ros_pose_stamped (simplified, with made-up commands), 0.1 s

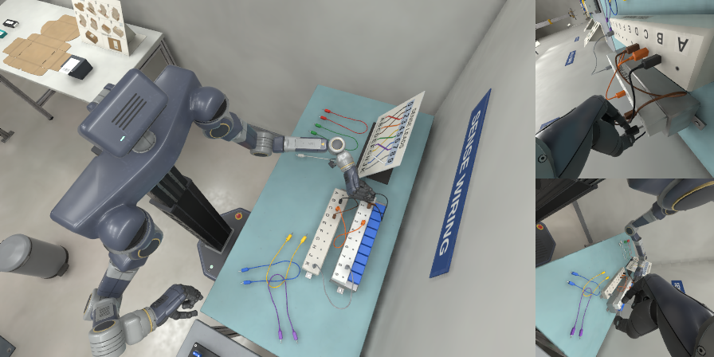R 281 -303 348, 56 10 -82, -18 98 0, 14, tips 15 26 124, 15 68 125, 6 43 74, -10 40 66, -22 39 59. L 632 303 135, 94 1 -35, 0 100 3, 3, tips 16 -32 125, 16 -55 126, 7 -45 63, -10 -43 56, -22 -42 51. Base. Camera 574 -203 1222, -29 35 -89, 89 44 -12
right_pose: {position: {x: 0.2806, y: -0.3029, z: 0.3475}, orientation: {x: -0.085, y: 0.950, z: 0.026, w: 0.299}}
right_gripper: {position: 0.0144}
right_thumb: {thumb_x: 0.0151, thumb_y: 0.0263, thumb_z: 0.1243}
right_index: {index_x: 0.0155, index_y: 0.0679, index_z: 0.1253}
right_middle: {middle_x: 0.0061, middle_y: 0.0433, middle_z: 0.0742}
right_ring: {ring_x: -0.0096, ring_y: 0.0405, ring_z: 0.0660}
right_little: {little_x: -0.0216, little_y: 0.0392, little_z: 0.0595}
left_pose: {position: {x: 0.6317, y: 0.3026, z: 0.1347}, orientation: {x: 0.008, y: 0.822, z: 0.015, w: 0.570}}
left_gripper: {position: 0.0030}
left_thumb: {thumb_x: 0.0161, thumb_y: -0.0317, thumb_z: 0.1246}
left_index: {index_x: 0.0162, index_y: -0.0545, index_z: 0.1257}
left_middle: {middle_x: 0.0066, middle_y: -0.0447, middle_z: 0.0626}
left_ring: {ring_x: -0.0105, ring_y: -0.0430, ring_z: 0.0555}
left_little: {little_x: -0.0220, little_y: -0.0419, little_z: 0.0507}
base: {forward: 0.0000, left: 0.0000, turn_left: 0.000}

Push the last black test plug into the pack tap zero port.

right_pose: {position: {x: 0.2810, y: -0.3026, z: 0.3476}, orientation: {x: -0.085, y: 0.950, z: 0.026, w: 0.299}}
right_gripper: {position: 0.0141}
right_thumb: {thumb_x: 0.0153, thumb_y: 0.0259, thumb_z: 0.1242}
right_index: {index_x: 0.0154, index_y: 0.0676, index_z: 0.1251}
right_middle: {middle_x: 0.0061, middle_y: 0.0432, middle_z: 0.0742}
right_ring: {ring_x: -0.0097, ring_y: 0.0404, ring_z: 0.0657}
right_little: {little_x: -0.0211, little_y: 0.0393, little_z: 0.0591}
left_pose: {position: {x: 0.6320, y: 0.3029, z: 0.1331}, orientation: {x: 0.008, y: 0.822, z: 0.015, w: 0.569}}
left_gripper: {position: 0.0000}
left_thumb: {thumb_x: 0.0191, thumb_y: -0.0527, thumb_z: 0.1176}
left_index: {index_x: 0.0202, index_y: -0.0335, index_z: 0.1167}
left_middle: {middle_x: 0.0066, middle_y: -0.0447, middle_z: 0.0632}
left_ring: {ring_x: -0.0107, ring_y: -0.0434, ring_z: 0.0553}
left_little: {little_x: -0.0216, little_y: -0.0418, little_z: 0.0507}
